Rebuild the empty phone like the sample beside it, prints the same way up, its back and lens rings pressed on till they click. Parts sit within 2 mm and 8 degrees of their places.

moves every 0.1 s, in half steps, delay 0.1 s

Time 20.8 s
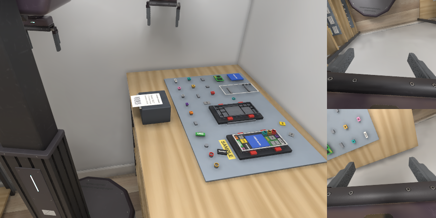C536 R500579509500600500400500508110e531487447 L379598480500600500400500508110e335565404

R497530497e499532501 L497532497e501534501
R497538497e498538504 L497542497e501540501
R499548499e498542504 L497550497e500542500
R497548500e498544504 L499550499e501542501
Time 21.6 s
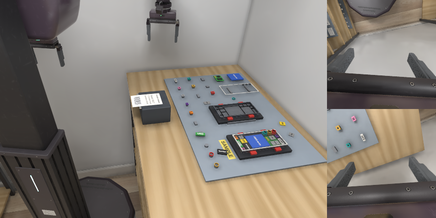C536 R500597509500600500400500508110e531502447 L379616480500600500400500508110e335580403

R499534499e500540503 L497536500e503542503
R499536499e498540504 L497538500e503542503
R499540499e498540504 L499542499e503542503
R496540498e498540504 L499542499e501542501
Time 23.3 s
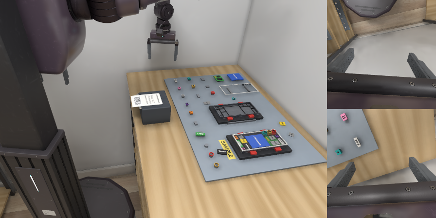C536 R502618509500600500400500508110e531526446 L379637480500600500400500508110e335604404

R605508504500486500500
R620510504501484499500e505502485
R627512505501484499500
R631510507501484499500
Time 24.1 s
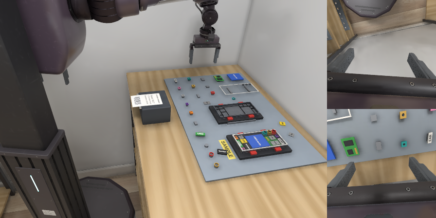C536 R553623512500600500401499486110e532529446 L379637480500600500400500508110e335604404

R565504503500490497500
R540500502500494497500
R520498498
R507498496
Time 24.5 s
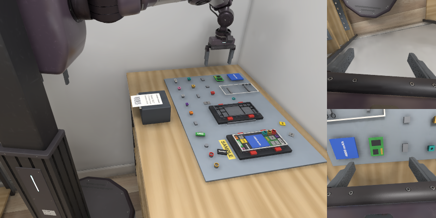C536 R569625513500600500402500479110e528531454 L379637480500600500400500508110e335604403

hold
hold
hold
R499510496500500500460
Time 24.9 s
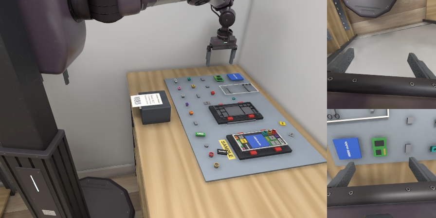C536 R570625513500600500402500478110e528532455 L379637480500600500400500508110e335604403

R500524492500500500460
R503540489500500500460e493534507
R505552485500502500500
R503548486
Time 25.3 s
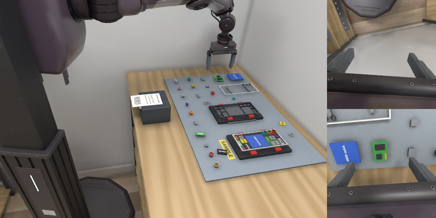C536 R571632511500600500402500479103e527535456 L379637480500600500400500508110e335604403

R500534492501502499460
R499520493501502499471
R497512494
R497504497
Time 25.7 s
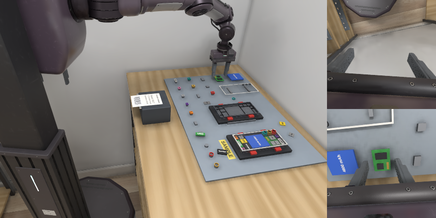C536 R572639510500600500402500480052e527540456 L379637480500600500400500509110e335604403

hold
hold
hold
R497504497
R497510497500498500500
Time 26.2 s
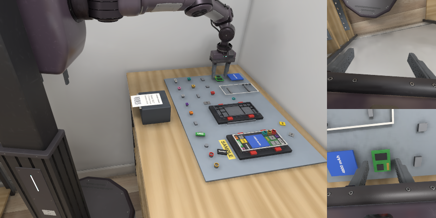C536 R572640510500600500402500480052e527541456 L379637480500600500400500508110e335604403

R497510497
R497508497
hold
hold
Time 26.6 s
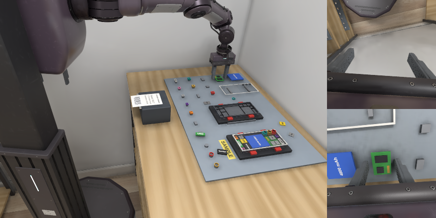C536 R572643510500600500402500479052e526542457 L379637480500600500400500508110e335604403

R497498497500500500483
hold
hold
hold
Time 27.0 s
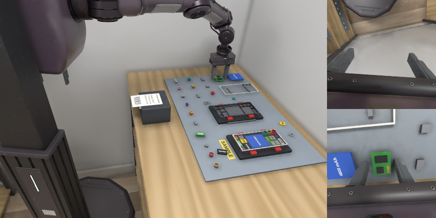C536 R572643510500600500402500479052e526543458 L379637480500600500400500508110e335604403

R497496497
hold
hold
hold
R497488497
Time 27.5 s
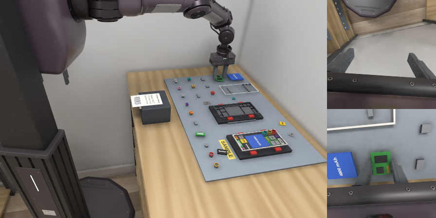C536 R572643510500600500402500479037e526542458 L379637480500600500400500508110e335604403

R497478494
R501472480
R507472458
R513472431
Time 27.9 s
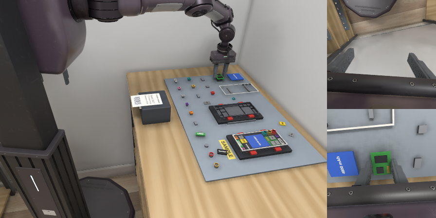C536 R572639508500600500402500479037e528540455 L379637480500600500400500508110e335604403

R517476409
R520480397
R522484390
R523486389
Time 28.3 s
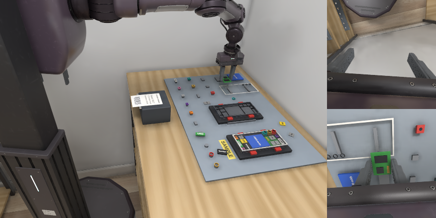C536 R577635490500600500402500479037e535536435 L379637480500600500400500509110e335604403

R523488389
R522494388500502500500
R522496390
R521500396e493514436
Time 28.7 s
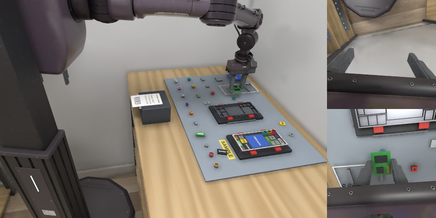C536 R581633469500600500402500479037e536537414 L379637480500600500400500508110e336604404

R519504406e489510447
R514506424e493502463
R509506442e494494476
R507508463
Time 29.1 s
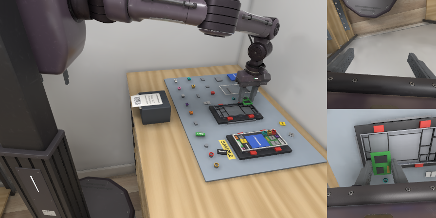C536 R587634446500600500402500480037e534539401 L379637480500600500400500508110e336604404

R502510479
R499514490
R499514496
R499506499
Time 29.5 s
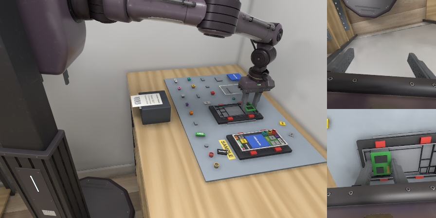C536 R588636440500600500402500480037e533538399 L379637480500600500400500508110e336604404

hold
hold
R499502499
R499506499
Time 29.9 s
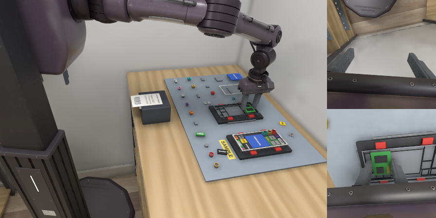C536 R588638440500600500402500480037e533538400 L379637480500600500400500508110e336604404

R499506499
R499506499
hold
hold
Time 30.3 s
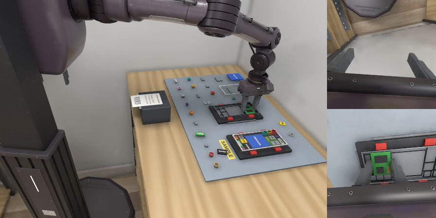C536 R588640440500600500402500480037e534538401 L379637480500600500400500508110e336604404

hold
R497498500500500500505
hold
hold
hold
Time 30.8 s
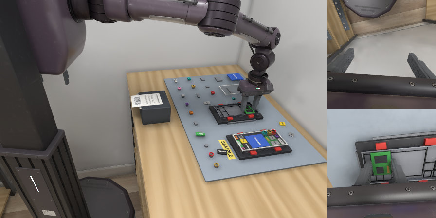C536 R588640441500600500402500480037e534538401 L379637480500600500400500508110e336604404

hold
hold
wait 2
R497488497
R499480496500498500492
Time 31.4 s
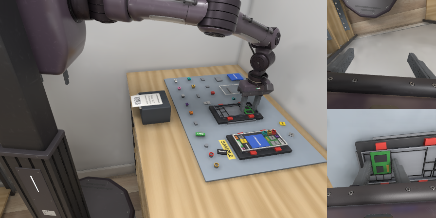C536 R588640441500600500402500480042e534538401 L379637480500600500400500508110e336604404

R505480490497486500500
R513480482493470498500
R525482474489450494500
R533486465486434491500
